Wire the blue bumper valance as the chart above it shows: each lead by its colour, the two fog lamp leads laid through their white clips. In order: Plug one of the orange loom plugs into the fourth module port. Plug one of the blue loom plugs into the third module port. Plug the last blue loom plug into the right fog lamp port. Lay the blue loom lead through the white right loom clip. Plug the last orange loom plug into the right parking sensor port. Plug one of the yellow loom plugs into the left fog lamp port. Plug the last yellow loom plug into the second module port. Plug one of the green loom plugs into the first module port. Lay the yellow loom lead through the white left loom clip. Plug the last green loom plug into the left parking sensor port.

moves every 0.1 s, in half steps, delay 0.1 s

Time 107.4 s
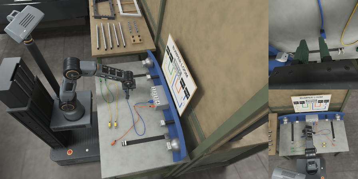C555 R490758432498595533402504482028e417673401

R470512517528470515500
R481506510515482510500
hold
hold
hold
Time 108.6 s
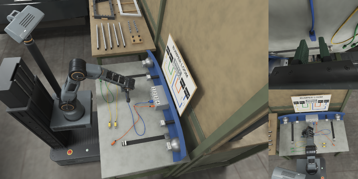C555 R485768436487589544404500472028e423676402

R500528502
R500518500
hold
hold
R500502500500500500472
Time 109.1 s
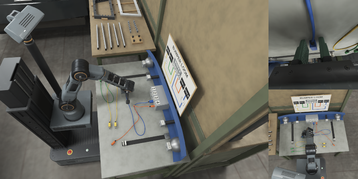C555 R485773437488589544404500473028e425677403

hold
hold
hold
hold
hold
hold
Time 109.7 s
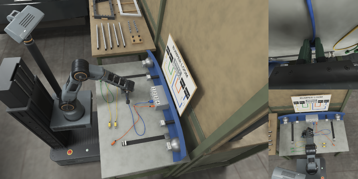C555 R485773437488589544404500473013e425677403

hold
R500476500
R500450496
R508430479494506497500
R519428458487514494500
R532448427479524490500
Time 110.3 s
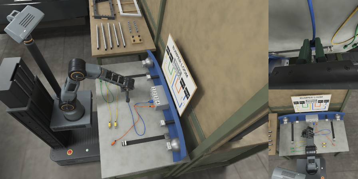C555 R487762434490590542403501476013e418674401

R543476404474532483500
R550490395470536479500
R548490393470538479500
R548490391472538477500
R548492391473536475500
